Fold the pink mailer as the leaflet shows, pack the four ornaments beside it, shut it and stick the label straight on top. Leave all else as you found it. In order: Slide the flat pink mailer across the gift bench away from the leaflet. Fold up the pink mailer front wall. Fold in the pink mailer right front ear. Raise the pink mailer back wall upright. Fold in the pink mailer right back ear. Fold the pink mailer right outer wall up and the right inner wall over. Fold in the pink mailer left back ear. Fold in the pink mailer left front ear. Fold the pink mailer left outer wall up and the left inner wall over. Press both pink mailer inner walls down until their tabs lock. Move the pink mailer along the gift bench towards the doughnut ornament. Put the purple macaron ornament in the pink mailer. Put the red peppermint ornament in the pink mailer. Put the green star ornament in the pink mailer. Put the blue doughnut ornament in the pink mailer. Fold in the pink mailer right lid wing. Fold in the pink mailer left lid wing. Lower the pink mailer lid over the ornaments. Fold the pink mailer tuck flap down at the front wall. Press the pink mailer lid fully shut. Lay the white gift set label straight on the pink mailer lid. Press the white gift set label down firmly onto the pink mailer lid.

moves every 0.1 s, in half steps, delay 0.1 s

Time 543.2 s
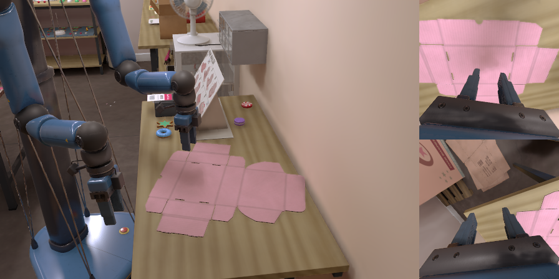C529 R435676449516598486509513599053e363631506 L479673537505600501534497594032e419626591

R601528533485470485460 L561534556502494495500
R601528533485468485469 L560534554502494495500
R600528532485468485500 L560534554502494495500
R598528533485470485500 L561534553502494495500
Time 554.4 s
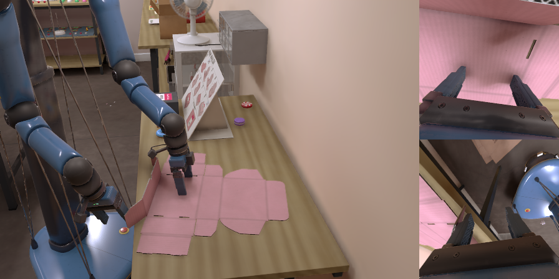C529 R426702474528593524404524517067e351632516 L474702520514599498514500599093e420623583

R578474489499496510500
R572462515499496514500
R556450540502496520500
R537448559504494523500
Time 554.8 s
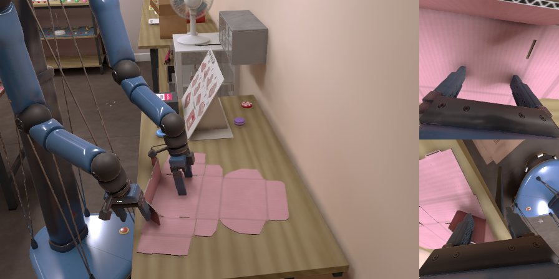C529 R441696474518595525402515515066e365630506 L474702520514599498514500599093e420623583

R514466575504494520500
R498488579503494517464
R502498549
R510500515
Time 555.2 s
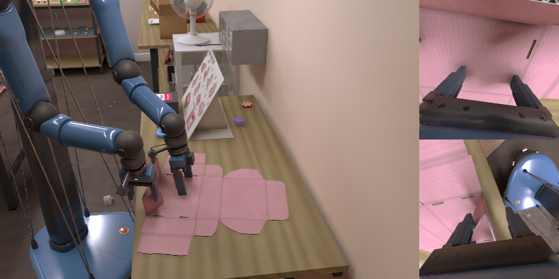C529 R444689489503596527401500511067e370630507 L474702520514599498514500599093e420623583

R512502500
hold
hold
R499500498500500500485
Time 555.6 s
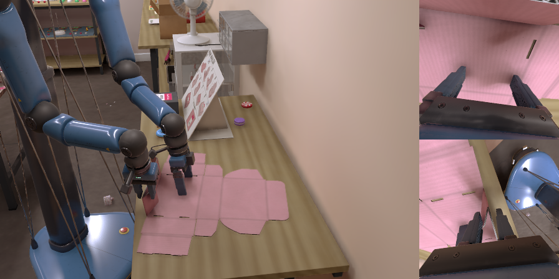C529 R446689490503596527401500511031e371629507 L474702520514599498514500599093e420623583

hold
hold
hold
R502502503
R504502528
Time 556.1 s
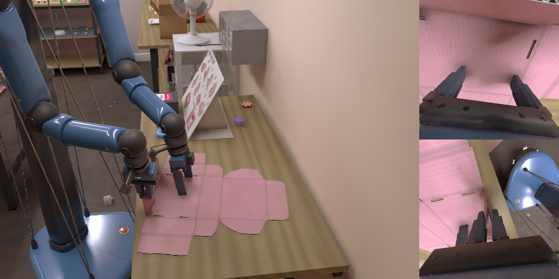C529 R446689490503596527401501511016e371629507 L474702520514599498514500599093e420623583

R506500556
R507500571
R509502566
R503502539
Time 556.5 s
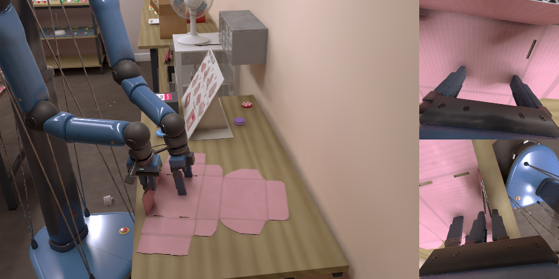C529 R447689502504596526401501511016e369630510 L474702520514599498514500599093e420623583

R502502512
R503500501
R502500499501500502484
hold
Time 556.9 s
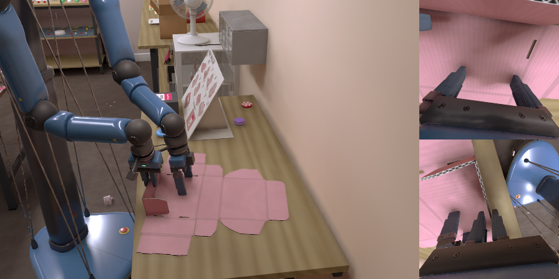C529 R447689506503596527401500511016e368630511 L474702520514599498514500599093e420623583

hold
hold
hold
hold
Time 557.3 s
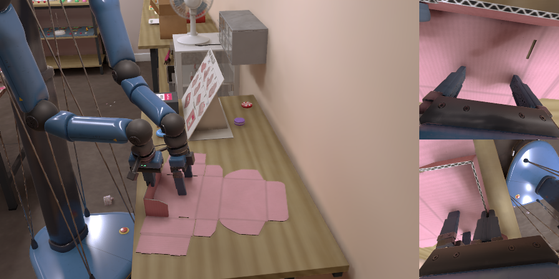C529 R447689506503596527400500510003e369630511 L474702520514599498515500599093e420623583

R501502497500502500500
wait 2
R503502498 L510470515489500504460
R503502498500500500500 L523434529475500509460
R503502498 L535424542471500509460
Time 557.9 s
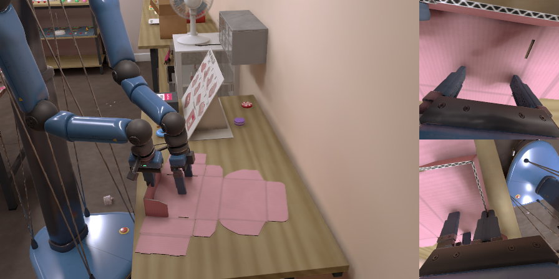C529 R447689505503596527401500510002e369630511 L474700521512599495515503599093e419625586

R504500500502498499500 L545436557472500511500
R503496496506498499500 L553450567472498511500
R501490493513500499500 L556458567474498510468
R500488491515500498500 L558462568474500510500
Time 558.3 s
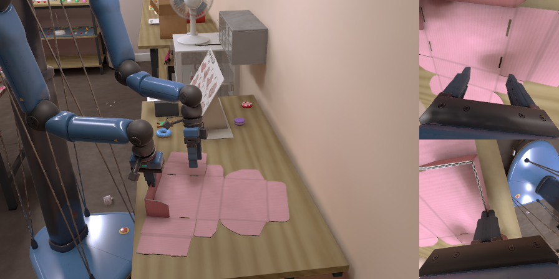C529 R448689505503596529400501509002e370630510 L484685533504596473513526596068e418628597

R498488492515500498500 L560468567474500510500
R499488494518500499500 L562488562474498510500
R501488493516500500500 L558516548475500509500
R500494496509500500500 L539552508485500506500
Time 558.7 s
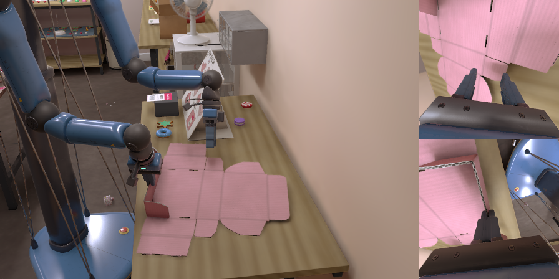C529 R448687503504592538400501509002e371630508 L495679546498590456510544589050e424627603

L515572473
L499550466
L496516472501500497500
R499504503496500500500 L496500477
